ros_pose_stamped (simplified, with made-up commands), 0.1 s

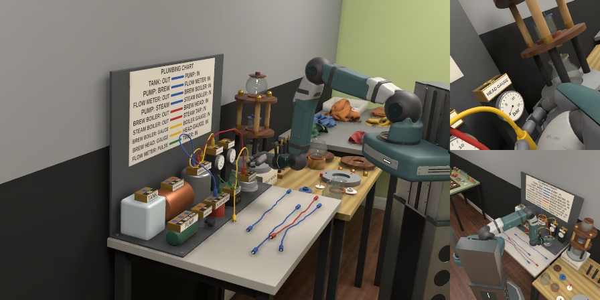R 423 -494 125, 89 -29 -36, -31 -95 0, 2, tips 17 34 106, 18 57 108, 7 45 62. Base. Camera 1060 1523 777, -25 -93 -27, -97 24 6
pose: {position: {x: 0.4226, y: -0.4941, z: 0.1247}, orientation: {x: 0.814, y: -0.129, z: 0.558, w: 0.091}}
gripper: {position: 0.0021}
thumb: {thumb_x: 0.0171, thumb_y: 0.0342, thumb_z: 0.1060}
index: {index_x: 0.0184, index_y: 0.0571, index_z: 0.1082}
middle: {middle_x: 0.0067, middle_y: 0.0454, middle_z: 0.0624}
base: {forward: 0.0000, left: 0.0000, turn_left: 0.000}

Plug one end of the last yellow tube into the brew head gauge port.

pose: {position: {x: 0.4227, y: -0.4942, z: 0.1237}, orientation: {x: 0.812, y: -0.130, z: 0.562, w: 0.090}}
gripper: {position: 0.0004}
thumb: {thumb_x: 0.0184, thumb_y: 0.0419, thumb_z: 0.1025}
index: {index_x: 0.0204, index_y: 0.0470, index_z: 0.1014}
middle: {middle_x: 0.0068, middle_y: 0.0454, middle_z: 0.0625}
